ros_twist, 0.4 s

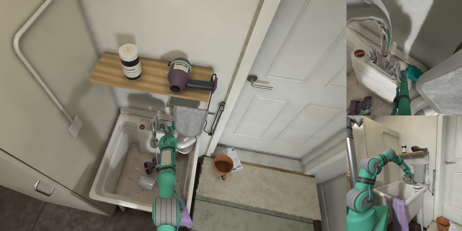R 531 688 387, 42 57 -71, 90 -16 41, 40. Camera 155 113 1661, 30 43 -85, 83 -56 1

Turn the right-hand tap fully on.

twist: {linear: {x: -0.030, y: -0.005, z: 0.000}, angular: {x: 0.00, y: 0.00, z: 0.00}}
gripper: {position: 0.040}
